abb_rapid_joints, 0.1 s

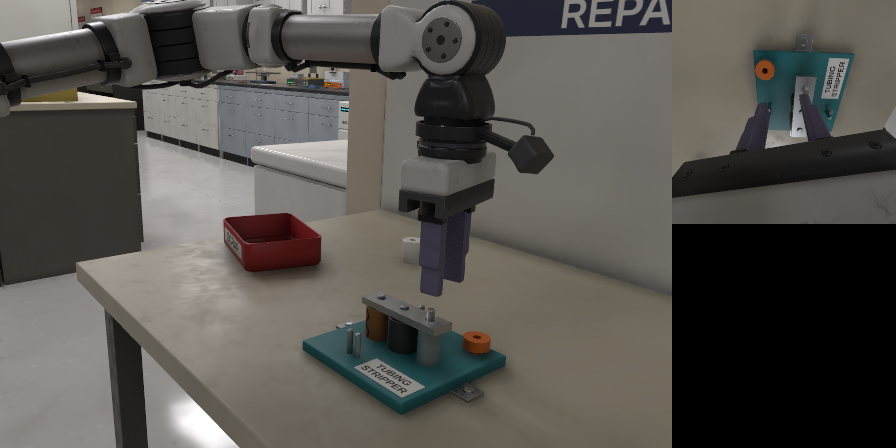R joints 3 103 92 88 78 88 -1, 617 -417 93, 1 0 -100, -100 0 -1, 38. Torso joints 582. Camera 112 -655 292, 78 57 -26, 60 -80 2
MoveAbsJ [3.4,102.5,92.0,88.4,78.0,88.2,-1.3], vmax, fine, tool0;
g_MoveTo 38.2;
Set_torso [581.9];

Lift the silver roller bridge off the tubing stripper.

MoveAbsJ [-0.5,102.1,90.9,95.0,78.4,88.0,7.7], vmax, fine, tool0;
